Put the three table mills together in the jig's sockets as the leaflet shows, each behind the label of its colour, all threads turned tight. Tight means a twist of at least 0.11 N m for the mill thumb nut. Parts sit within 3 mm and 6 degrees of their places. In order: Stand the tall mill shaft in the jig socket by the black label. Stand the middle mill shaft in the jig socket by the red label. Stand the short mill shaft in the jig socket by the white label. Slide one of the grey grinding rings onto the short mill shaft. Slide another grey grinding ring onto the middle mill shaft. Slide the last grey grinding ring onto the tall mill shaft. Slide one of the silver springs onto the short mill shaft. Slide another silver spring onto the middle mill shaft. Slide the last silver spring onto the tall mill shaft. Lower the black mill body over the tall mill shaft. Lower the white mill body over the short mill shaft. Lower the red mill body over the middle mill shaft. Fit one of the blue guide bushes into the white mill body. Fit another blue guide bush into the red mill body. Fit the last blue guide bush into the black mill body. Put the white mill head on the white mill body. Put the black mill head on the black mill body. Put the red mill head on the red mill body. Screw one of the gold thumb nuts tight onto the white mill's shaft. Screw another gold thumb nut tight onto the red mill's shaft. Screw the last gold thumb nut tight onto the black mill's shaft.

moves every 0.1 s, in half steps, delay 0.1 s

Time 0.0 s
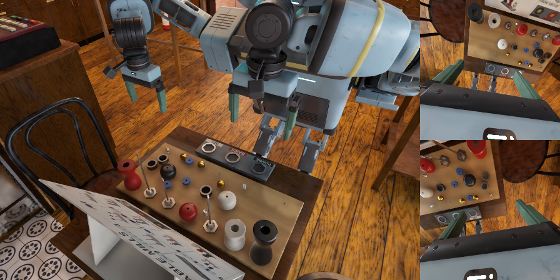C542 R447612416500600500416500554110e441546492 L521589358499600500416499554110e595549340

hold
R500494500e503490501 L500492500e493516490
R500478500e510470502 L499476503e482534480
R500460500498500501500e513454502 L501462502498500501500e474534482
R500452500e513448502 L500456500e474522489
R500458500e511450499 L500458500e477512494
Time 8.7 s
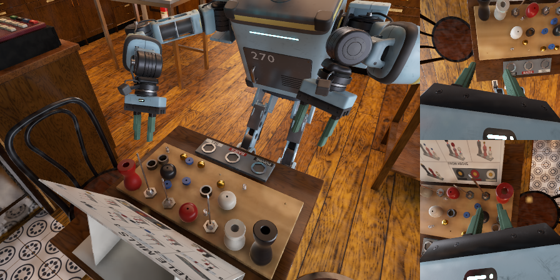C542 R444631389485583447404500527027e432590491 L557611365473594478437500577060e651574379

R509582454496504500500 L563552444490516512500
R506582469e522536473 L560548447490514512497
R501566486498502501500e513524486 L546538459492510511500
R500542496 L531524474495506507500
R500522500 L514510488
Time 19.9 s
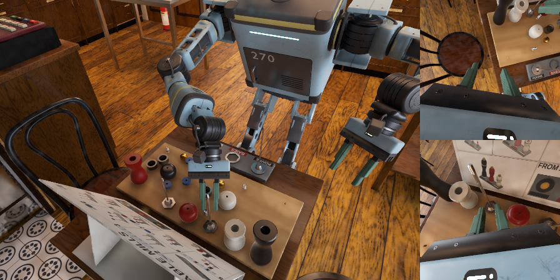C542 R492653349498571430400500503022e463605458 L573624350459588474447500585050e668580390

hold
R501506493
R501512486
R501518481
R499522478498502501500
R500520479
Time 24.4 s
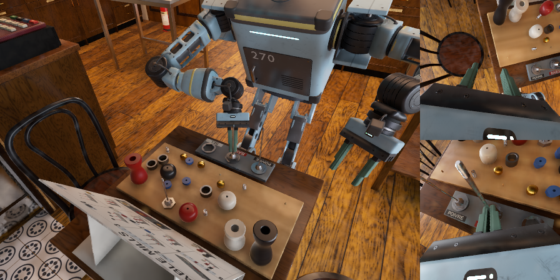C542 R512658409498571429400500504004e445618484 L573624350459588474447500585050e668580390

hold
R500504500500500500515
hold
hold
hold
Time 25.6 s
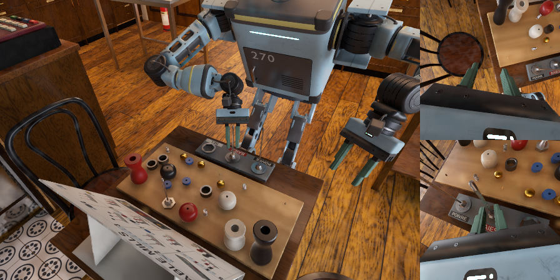C542 R512651409498570429400501504019e444615483 L573624350459588474447500585050e668580390

R500396500e497444472
R499398498e498442471
R499402498e500444475
R494420492503502501500e499454480
R483448484e496464493
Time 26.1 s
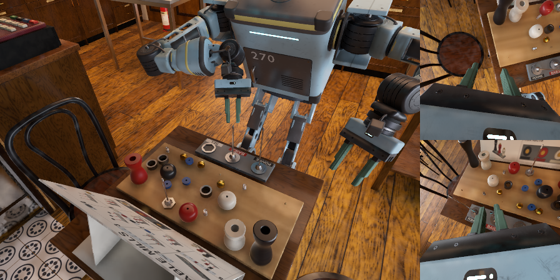C542 R511623409498571429400501504019e442600476 L573624350459588474447500585050e668580390

R460486467504506500500e489484508
R437516450506510499500e487500518
R428538441506512499500e488512520
R428548441506510499503e493514517
R430556445507510501500
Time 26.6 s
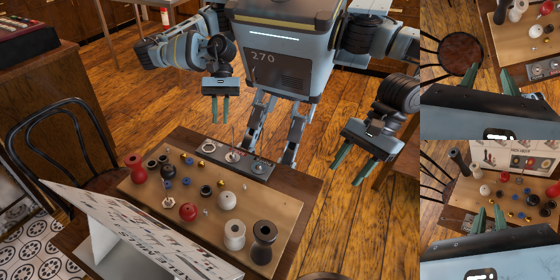C542 R499621398493574433401500511019e440596477 L573624350459588474447500585050e668580390

R431556444506510499500
R431558444506510499500
R432560446506510499500
R434562445506510499500e511512487
R435562446506510499500
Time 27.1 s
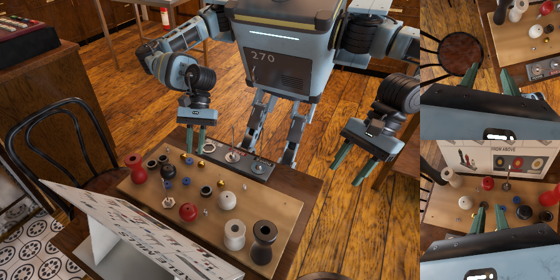C542 R480636383488578439402500520022e441601478 L573624350459588474447500585050e668580390

R436558448506510499500
R442554452504510500500
R455542463503508501500
R472530477502504499500
R487514489
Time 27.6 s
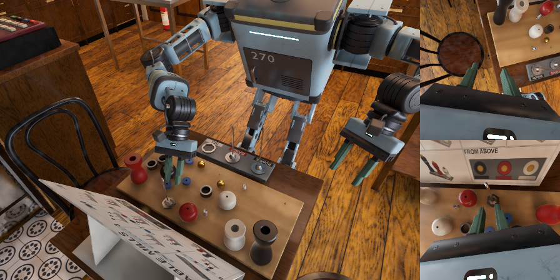C542 R463652370483582445404500529022e447605472 L573624350459588474447500585050e668580390

R495504496
hold
hold
hold
R499506494
R497512486
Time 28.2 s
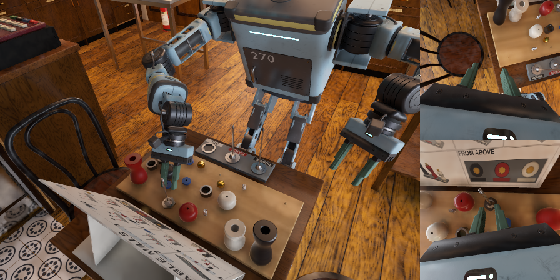C542 R461653368483582445404500529022e447605472 L573624350459588474447500585050e668580390

R494518480
R495520478
R494518480
R496512484
R496508493
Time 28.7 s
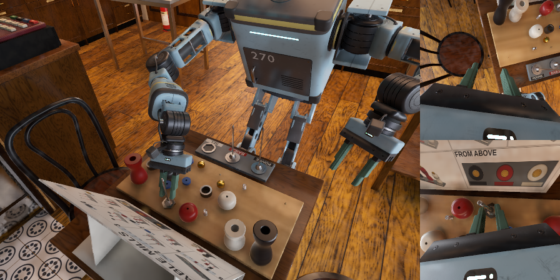C542 R460658363483582445404500529022e451607468 L573624350459588474447500585050e668580390

hold
hold
R500498500501500502478
hold
R500500500
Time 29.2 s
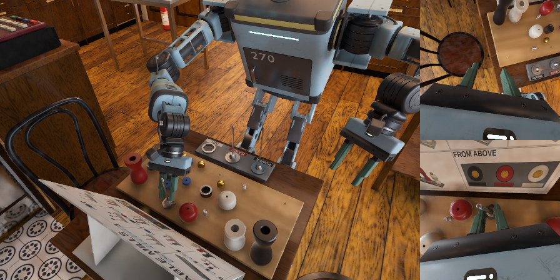C542 R460658363483582446404500529013e452607468 L573624350459588474447500585050e668580390

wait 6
R498502501
hold
hold
R498486501
R501468506e488480504
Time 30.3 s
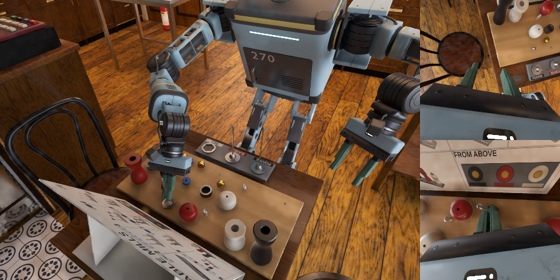C542 R460658363483582446404500529004e452607468 L573624350459588474447500585050e668580390

R515448524e474474516
R528442548e464478531
R537454573e460490544
R544472586e461498550
R547490593e466506550
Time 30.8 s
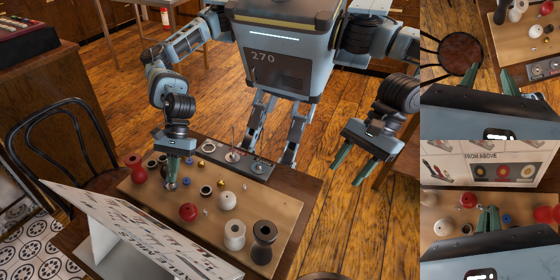C542 R465647373483582445404499529004e445602474 L573624350459588474447500585050e668580390

R549498596e472508549
R549502596e477510546
R549506596e481514542
R548512594e485516540
R547516593e489518535
